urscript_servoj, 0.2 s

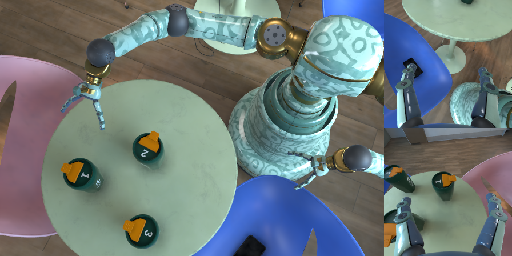R joints 82 83 -41 71 93 -60 74, 488 -524 936, 84 0 -54, -1 -100 -1, 83, tips 0 -57 93, 0 56 93. L joints 33 35 -27 144 56 -79 95, 348 23 772, 38 -70 -61, -87 -49 2, 83, tips 0 50 96, 0 -49 97. Torso joints 166. Camera 651 -142 1787, -28 -14 -95, -41 91 -1
servoj([1.4257, 1.4529, -0.7221, 1.2408, 1.6243, -1.0460, 1.2906]) # right
rq_move(0) # right
set_thumb([0.000, -0.057, 0.093]) # right
set_index([0.000, 0.056, 0.093]) # right
servoj([0.5831, 0.6175, -0.4678, 2.5173, 0.9696, -1.3793, 1.6531]) # left
rq_move(0) # left
set_thumb([0.000, 0.050, 0.096]) # left
set_index([0.000, -0.049, 0.097]) # left
set_torso([0.166])

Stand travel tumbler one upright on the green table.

halt
